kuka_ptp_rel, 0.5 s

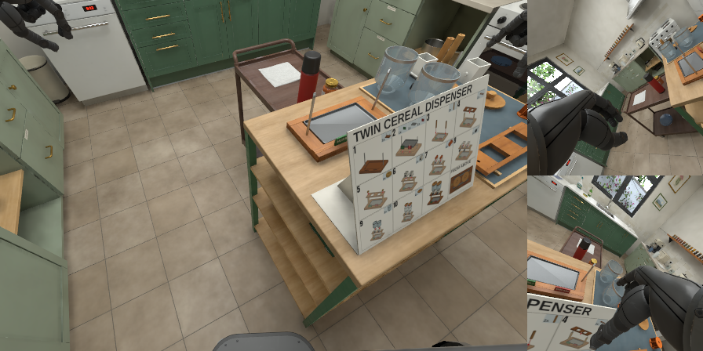R joints 117 69 -102 69 99 -62 -1, 591 -496 329, 11 7 -99, 99 0 11, 60, tips 13 -11 103, 13 87 105, 5 37 63, -8 34 56, -18 33 50. L joints 114 73 -91 96 102 -52 -9, 572 331 382, 36 -11 -93, -79 50 -36, 16, tips 13 -25 105, 20 -53 105, 5 -54 106, -8 -34 55, -18 -33 50. Torso joints 779. Base. Head -2 52. Camera 129 -1 561, 61 -2 -79, -4 -100 0

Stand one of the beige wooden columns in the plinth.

R: PTP_REL {A1 -0.11, A2 -0.22, A3 -0.02, A4 -0.21, A5 0.04, A6 0.05, A7 -0.01}
L: PTP_REL {A1 -0.12, A2 -0.14, A3 -0.04, A4 -0.30, A5 0.12, A6 0.07, A7 -0.21}
L: GRIP(16.7)
SET_base({forward -61.4, left -141.2, turn_left 8.16})
